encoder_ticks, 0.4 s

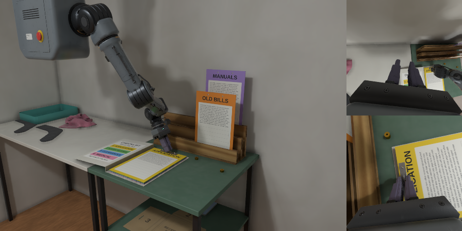R joints 13 26 -40 76 -45 -84 -14, 392 -304 33, 2 -48 -88, -100 -4 0, 11. L joints 111 33 -112 130 -62 -21 -7, 451 87 426, 46 -18 -87, -20 -98 10, 24. Torso joints 691. Base. Camera -675 -1194 595, 75 60 -26, 62 -78 -1
2199,2346,1592,2910,1537,1097,1891,11,3313,2427,775,3524,1341,1807,1969,24,691,0,0,2048

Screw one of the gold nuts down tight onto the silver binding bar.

2182,2344,1628,2937,1514,1075,1886,10,3313,2427,775,3524,1341,1808,1970,24,691,0,0,2048
